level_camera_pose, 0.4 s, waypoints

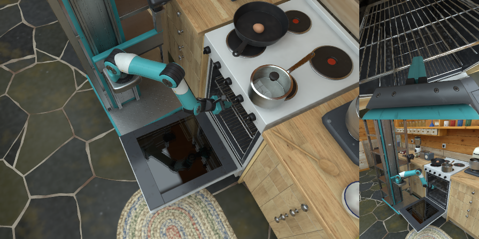R 237 1421 781, 89 41 21, 23 0 -97, 0. Camera 1989, -2 90 44, 100 3 0
R559855445589541521523500403000

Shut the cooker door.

R544857439589541521523500403000
